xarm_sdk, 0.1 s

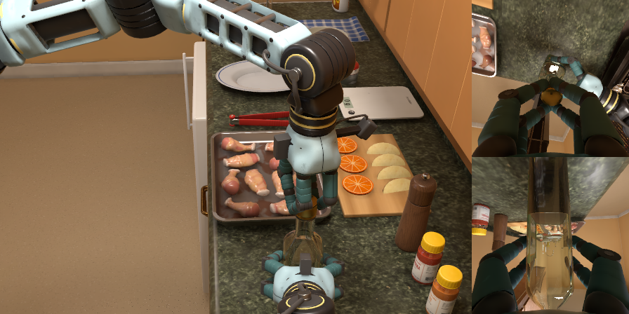R 568 26 155, 12 86 -50, -99 14 0, 54, tips 19 -36 130, 19 34 131, -19 34 131, -19 -36 131. L 565 32 287, 0 1 -100, 23 -97 -1, 0, tips 22 6 128, 19 -10 130, -19 -2 127, -19 5 128. Camera 441 -542 797, 4 80 -59, 100 -5 -1
right.set_servo_cartesian([567.8, 25.9, 155.3, -179.5, 60.0, -97.6])
right.set_gripper_position(411)
right.move_thumb(18.8, -36.3, 130.5)
right.move_index(18.6, 33.8, 130.7)
right.move_middle(-18.6, 33.9, 130.7)
right.move_ring(-18.6, -36.2, 130.8)
left.set_servo_cartesian([565.5, 32.0, 286.9, -179.5, -0.3, 13.2])
left.set_gripper_position(0)
left.move_thumb(22.0, 5.7, 128.1)
left.move_index(18.6, -10.0, 129.6)
left.move_middle(-18.6, -1.7, 126.8)
left.move_ring(-18.6, 4.6, 128.3)

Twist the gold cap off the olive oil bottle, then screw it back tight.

right.set_servo_cartesian([568.6, 25.2, 154.4, -179.6, 60.1, -97.7])
right.set_gripper_position(299)
right.move_thumb(18.8, -4.0, 122.2)
right.move_index(19.6, -13.9, 106.9)
right.move_middle(-17.6, -14.2, 106.7)
right.move_ring(-17.6, 12.7, 107.8)
left.set_servo_cartesian([567.5, 33.2, 287.3, -179.5, 0.3, -21.8])
left.move_thumb(18.9, -3.2, 123.4)
left.move_index(18.6, 10.0, 118.6)
left.move_middle(-18.6, 10.4, 118.8)
left.move_ring(-18.6, -13.0, 117.7)
